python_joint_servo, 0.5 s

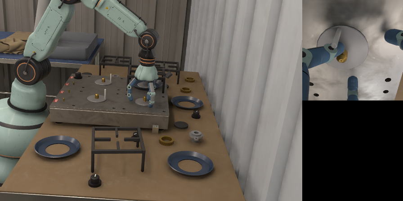R joints 9 11 101 2 57 114, 442 -68 102, 0 0 -100, -57 -82 0, 73, tips 0 -22 146, 49 28 147, -48 28 146. Torso joints 181. Base. Camera 450 -1466 659, 1 93 -37, 100 2 7
arm.servo_j([0.156, 0.195, 1.766, 0.038, 0.995, 1.998])
arm.gripper.move(0.073)
arm.move_thumb(0.000, -0.022, 0.146)
arm.move_index(0.049, 0.028, 0.147)
arm.move_middle(-0.048, 0.028, 0.146)
torso.move(0.181)
base.move(0.000, 0.000, 0.000)

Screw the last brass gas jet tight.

arm.servo_j([0.110, 0.199, 1.760, 0.023, 0.998, 1.087])
arm.gripper.move(0.071)
arm.move_thumb(0.000, -0.019, 0.146)
arm.move_index(0.049, 0.029, 0.146)
arm.move_middle(-0.048, 0.028, 0.147)
